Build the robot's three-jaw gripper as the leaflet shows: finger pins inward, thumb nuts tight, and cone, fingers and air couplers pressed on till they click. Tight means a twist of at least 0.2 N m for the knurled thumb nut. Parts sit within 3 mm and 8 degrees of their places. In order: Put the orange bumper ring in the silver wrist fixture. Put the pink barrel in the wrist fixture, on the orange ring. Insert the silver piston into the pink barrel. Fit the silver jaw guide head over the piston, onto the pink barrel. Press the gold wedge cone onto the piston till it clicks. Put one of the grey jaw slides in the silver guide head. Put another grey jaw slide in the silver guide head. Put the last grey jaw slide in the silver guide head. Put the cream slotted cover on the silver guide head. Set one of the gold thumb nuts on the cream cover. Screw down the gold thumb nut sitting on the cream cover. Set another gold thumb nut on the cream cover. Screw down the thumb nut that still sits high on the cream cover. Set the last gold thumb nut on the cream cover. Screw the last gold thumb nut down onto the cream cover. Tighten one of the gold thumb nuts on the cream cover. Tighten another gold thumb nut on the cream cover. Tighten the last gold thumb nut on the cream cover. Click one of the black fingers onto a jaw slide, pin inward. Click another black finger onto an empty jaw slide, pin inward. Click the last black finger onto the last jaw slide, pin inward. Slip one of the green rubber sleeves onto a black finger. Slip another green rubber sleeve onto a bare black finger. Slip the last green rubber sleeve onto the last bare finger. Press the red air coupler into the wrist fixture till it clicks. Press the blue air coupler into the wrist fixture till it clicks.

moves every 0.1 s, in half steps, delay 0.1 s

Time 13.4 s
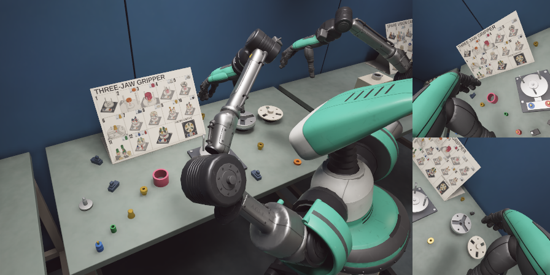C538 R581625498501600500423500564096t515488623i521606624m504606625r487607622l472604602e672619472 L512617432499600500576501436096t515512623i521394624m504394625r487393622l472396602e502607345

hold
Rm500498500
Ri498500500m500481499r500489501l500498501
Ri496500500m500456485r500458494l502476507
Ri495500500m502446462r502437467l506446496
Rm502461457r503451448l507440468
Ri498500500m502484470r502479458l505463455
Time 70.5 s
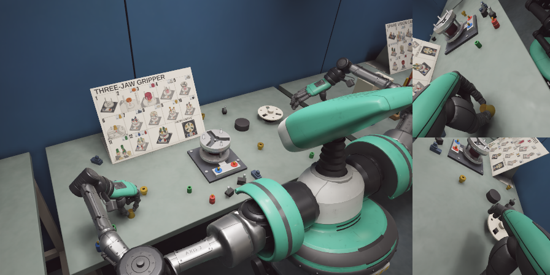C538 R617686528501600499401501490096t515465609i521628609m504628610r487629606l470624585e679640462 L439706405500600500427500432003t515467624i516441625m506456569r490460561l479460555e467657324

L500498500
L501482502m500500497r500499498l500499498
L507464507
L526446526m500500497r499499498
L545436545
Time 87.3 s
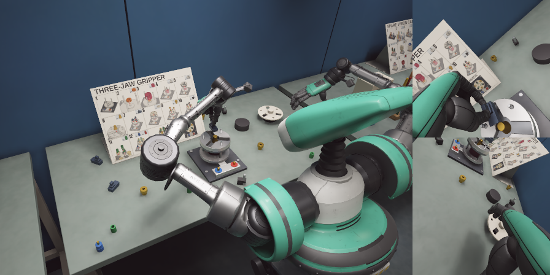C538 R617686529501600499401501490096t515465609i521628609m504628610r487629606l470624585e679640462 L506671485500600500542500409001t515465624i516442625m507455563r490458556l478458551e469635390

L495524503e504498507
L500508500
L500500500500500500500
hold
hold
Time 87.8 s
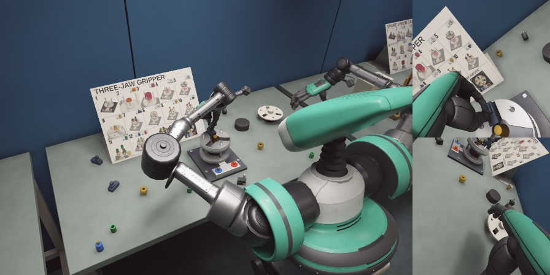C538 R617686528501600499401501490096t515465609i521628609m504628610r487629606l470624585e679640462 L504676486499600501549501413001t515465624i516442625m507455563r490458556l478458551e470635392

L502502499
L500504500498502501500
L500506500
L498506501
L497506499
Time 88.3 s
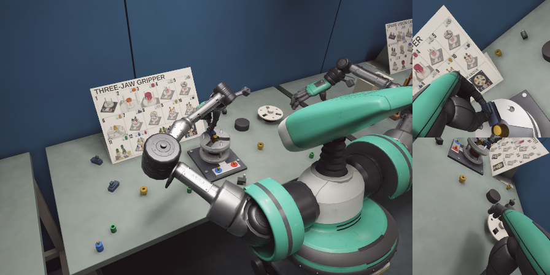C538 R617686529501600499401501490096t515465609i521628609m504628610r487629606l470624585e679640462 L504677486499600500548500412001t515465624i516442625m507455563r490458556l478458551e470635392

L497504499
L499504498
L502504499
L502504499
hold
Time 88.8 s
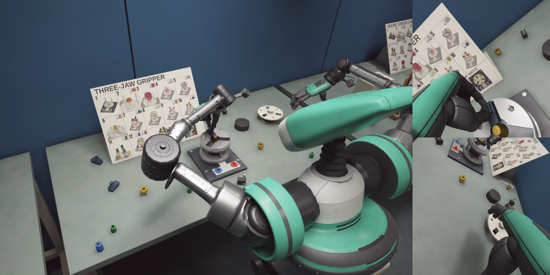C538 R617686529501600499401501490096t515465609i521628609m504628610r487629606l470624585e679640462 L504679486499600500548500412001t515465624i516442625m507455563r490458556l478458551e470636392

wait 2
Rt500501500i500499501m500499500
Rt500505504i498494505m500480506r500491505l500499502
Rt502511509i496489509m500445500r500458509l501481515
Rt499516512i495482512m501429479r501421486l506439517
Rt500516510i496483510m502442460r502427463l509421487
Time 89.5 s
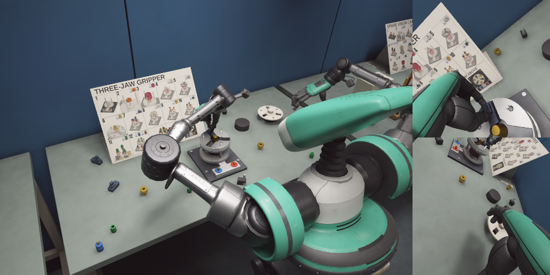C538 R617686529501600499401501490096t515471613i519622614m504602616r487613613l470618591e679640462 L504679486499600500548500412001t515465624i516442625m507455563r490458556l478458551e470636392

Rt502511506m502472467r506461457l507442459
Rt500506502r502492475l506478460
Rm500498495r500498489l502497483
Rm500499498r500499494l501500494
Rr500500498l500500498 L500502500
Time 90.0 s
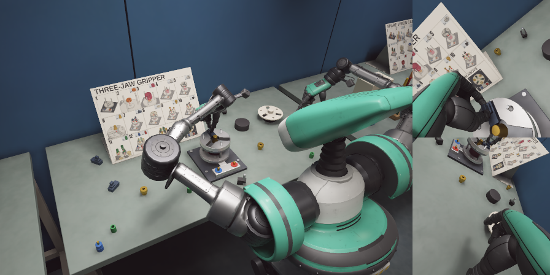C538 R617686529501600499401501490074t516487623i515606624m506544576r490541570l478539563e679640462 L504679486499600500548500412001t515465624i516442625m507455563r490458556l478458551e470636392

Rr500500498 L500510500
Rl500500499 L500516500t500491497i501508497
L500510500498502501500t501500500i500501500
L500504500t500501500i500499500
Lt500502500i500499500
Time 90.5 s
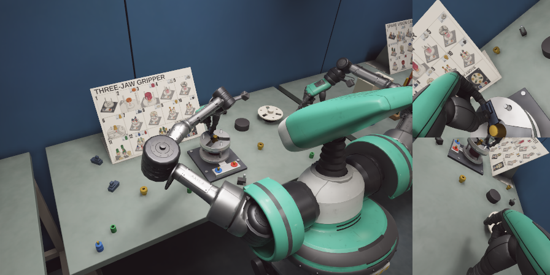C538 R617686529501600499401501490072t515487623i515605624m506543575r490540566l479539560e679640462 L504681486499600500548500412002t515465624i516442625m507455563r490458556l478458551e470637392

Lt500502500i500498500
L499498498t500502500i500498500
L499488498t500504500i499496500m500502503r500500503l500501502
L499472498t500503500m500501503r500501504l501502505
L486460490501504502500t500504500i500496500m500501507r501503504l500501504
L459458474501512502500t500503500i500496500m500500505r500501505
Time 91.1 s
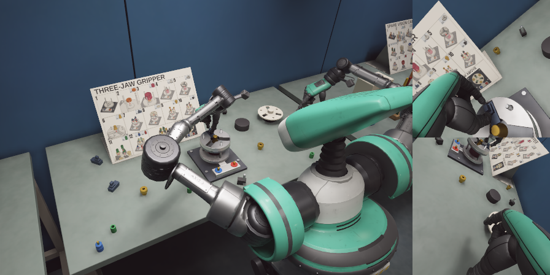C538 R617686529501600499401501490072t515487623i515605624m506543575r490540566l479539559e679640462 L504679486498600499547500412009t515470625i515437626m507456565r490458559l478460554e470637392

L431468459502520499500r500500504l500500502
L412482448501526497500m500500502r500499503e463522412
L403496441499528498500t500501500m500500502r500500502l500500502e465528406
L402504440500530500500m500500502r500500502e474532407
L403508441500530500500m499500502l501500501e481532412
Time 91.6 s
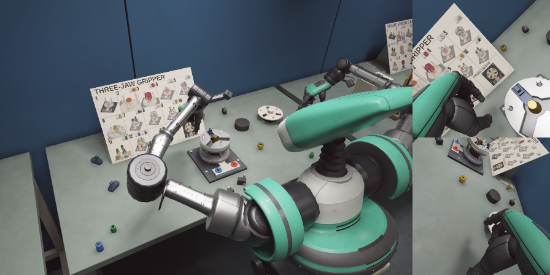C538 R617686528501600499401501490072t515487623i515605624m506543575r490540566l479539559e679640462 L486673475498600500531500405014t515473625i515432626m507457571r490460565l478460557e462640374

L403514441500530500500m499500502l501500501
L401514442500528500500
L401518442500528500500m500500501l500501501
L404522443499530498500
L404524443500530500500
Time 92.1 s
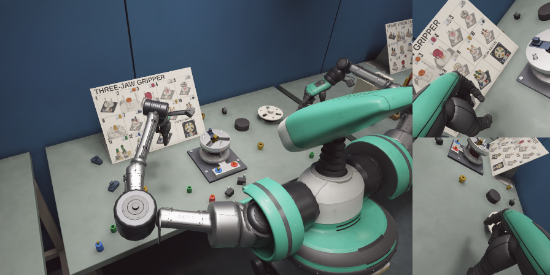C538 R617686528501600499401501490072t515487623i515605624m506543575r490540566l479539559e679640462 L460676460498600500505500400014t515474625i515432626m506457574r490460566l479460559e459649354

L404524443500528500500
L407528444500528500500
L407532444500528500500
L407536444498528501500e498502501
L412542448498528501500
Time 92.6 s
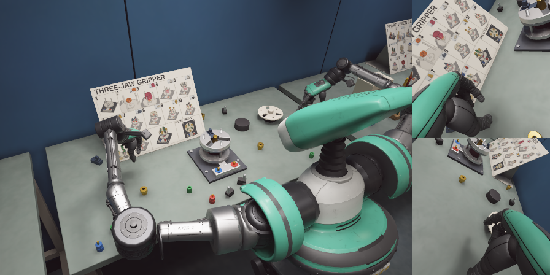C538 R617686528501600499401501490072t515487623i515605624m506543575r490540566l479539559e679640462 L436684445499600500479500402014t515474625i515432626m506457574r490460566l478461559e459654347

L418546453500526500500
L435550461500520500500
L458544475501512502500
L480532487499506503500
hold
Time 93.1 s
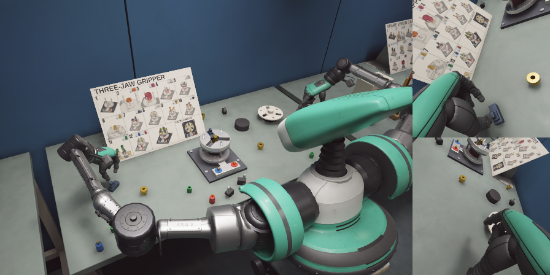C538 R617686529501600499401501490072t515487623i515605624m506543575r490540566l479539559e679640462 L417696434500600500460500408014t515474625i515432626m506457574r490460566l478461559e459655351

hold
hold
hold
L500512500
L500524500
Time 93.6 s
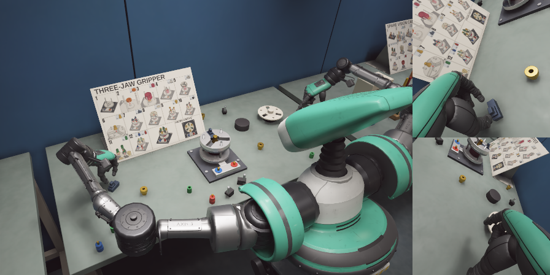C538 R617686529501600499401501490072t515487623i515605624m506543575r490540566l479539559e679640462 L416697434499600500459500409014t515474625i515432626m506457574r490460566l478461559e459656352

L500530500
L500528500
L500518500
hold
hold
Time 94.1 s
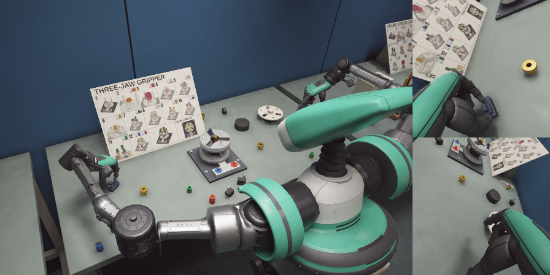C538 R617686529501600499401501490072t515487623i515605624m506543575r490540566l479539559e679640462 L416704434499600500459499409014t515474625i515432626m506457574r490460566l478461559e459657351

Lt500497500i500504500
Lt500494500i500506500
Li500506500
Lt500495500i501507500
Lt500495500i501507500
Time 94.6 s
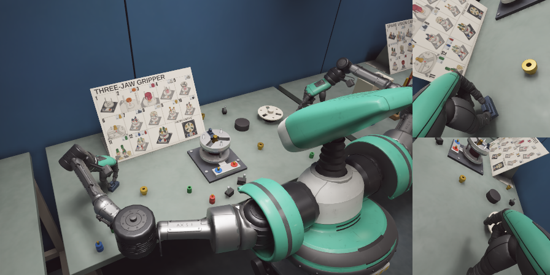C538 R617686529501600499401501490072t515487623i515605624m506543575r490540566l479539559e679640462 L416704434499600500459499409006t515468625i515438626m506457574r490460566l478461559e459657351

Lt500495500i501507500
Lt500499499i500503499
Lt500493497i501509496m500500499r500500499l501500499
Lt501486495i502515494m500500497r500500497l501500497
Lt502481494i503517493
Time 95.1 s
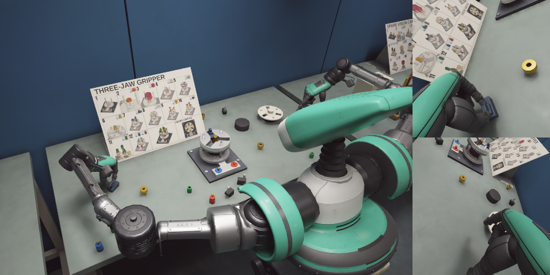C538 R617686529501600499401501490072t515487623i515605624m506543575r490540566l479539559e679640462 L416704434499600500459499409002t515467624i516442626m506457574r490460566l479461559e459657351

Lm500500497r500500497l501500497
Lt502482494m500500497r500500497
Lm500500497l501499498
Lm500500497r500500497l500500498
hold
Lm500500497r500499497l500500498
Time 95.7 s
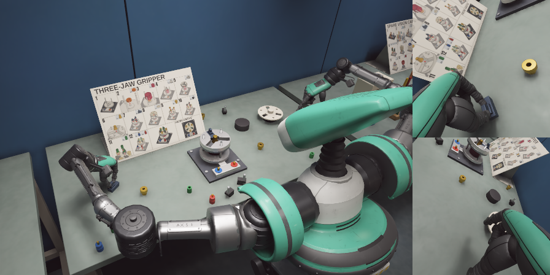C538 R617686529501600499401501490072t515487623i515605624m506543575r490540566l479539559e679640462 L416704434499600500459499409001t515465624i516443625m506456568r490460560l479461554e459657351

hold
Lm500500497r500499498
L503496501m500500497l500499499
hold
L500498500m500499499r499499499l500499499
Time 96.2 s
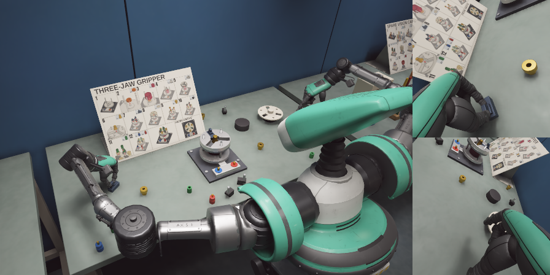C538 R617686529501600499401501490072t515487623i515605624m506543575r490540566l479539559e679640462 L416704434499600500459499409001t515465624i516443625m506456564r490459557l479460552e459657351

hold
hold
L503480501r500499499l500499500
L509462503500502500500
L532444513
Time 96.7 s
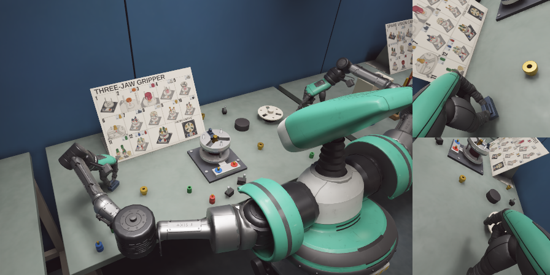C538 R617686529501600499401501490072t515487623i515605624m506543575r490540566l479539559e679640462 L416703434499600500460499409001t515465624i516443625m506455563r490458556l478459551e459657351

L556436521499502498500
L575434528500502500500e502482484
L584440531500504500500e502482489
L589446535
L592450536501504497500
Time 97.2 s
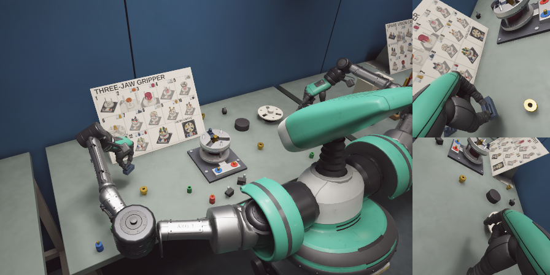C538 R617686528501600499401501490072t515487623i515605624m506543575r490540566l479539559e679640462 L433686441499600500457499410001t515465624i516443625m506455563r490457556l478458551e459653349

L593454538
L594458539502504499500
L596460538
L596462538500502500500e499482520
L598466537499504498500e500478529
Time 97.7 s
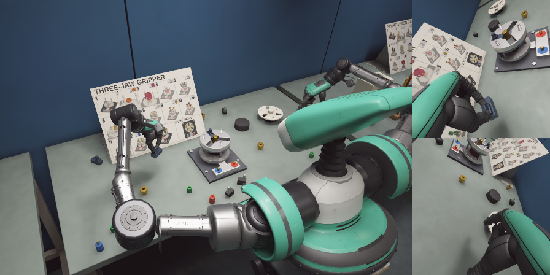C538 R617686529501600499401501490072t515487623i515605624m506543575r490540566l479539559e679640462 L458675451499600501455500411001t515465624i516443625m506455563r490457556l478458551e459651351

L599470539e500480533
L599474539502504499500e501482538
L599478539502504499500e503482541
L601484539502504499500e504480547
L601494539e506482551
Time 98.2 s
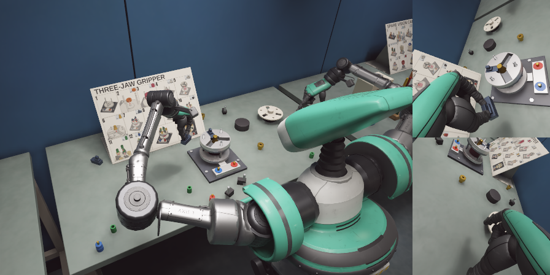C538 R617686529501600499401501490072t515487623i515605624m506543575r490540566l479539559e679640462 L481669460499600501452500412001t515465624i516443625m506455563r490457556l478458551e459646361

L593510538502502499500e507486548
L582528531502504499500e507494541
L553536520
L527536509
L507522503
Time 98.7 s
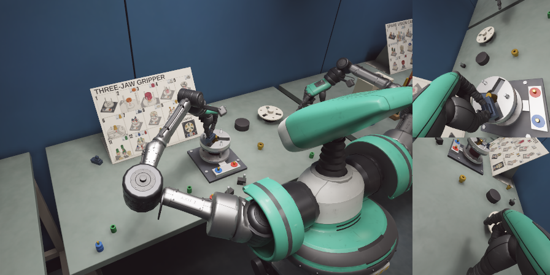C538 R617686529501600499401501490072t515487623i515605624m506543575r490540566l479539559e679640462 L503674469500600501450501413001t515465624i516443625m506455563r490457556l478458551e461643372

L502508499
hold
hold
hold
hold
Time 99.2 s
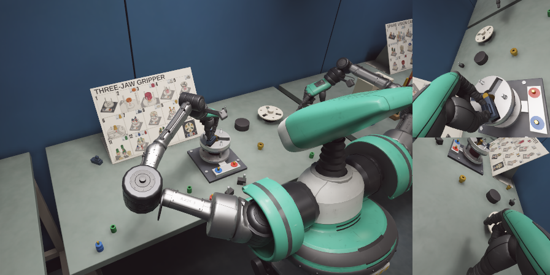C538 R617686529501600499401501490072t515487623i515605624m506543575r490540566l479539559e679640462 L504676469500600502450501413001t515465624i516443625m506455563r490457556l478458551e461644372

hold
L499498498
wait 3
L500502500
L500506500500498500500
L500508500
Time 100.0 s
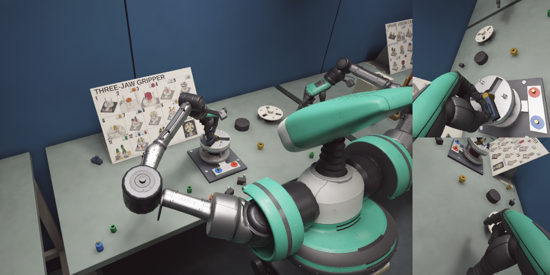C538 R617686529501600499401501490072t515487623i515605624m506543575r490540566l479539559e679640462 L504676469500600502450501413001t515465624i516443625m506455563r490457556l478458551e461644372

L498506501
L499506503
L499504503
L500504500
L502504499
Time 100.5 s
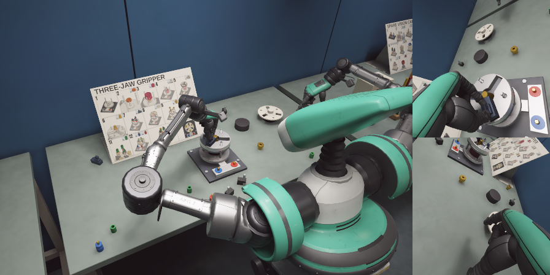C538 R617686529501600499401501490072t515487623i515605624m506543575r490540566l479539559e679640462 L504678470500600501451501413001t515465624i516443625m506455563r490457556l478458551e461645372

hold
hold
hold
R513484499505508508500t500509502i500495502 L501508497
R528468499513516516500t500515502i500490502 L501516497t502486496i502512496
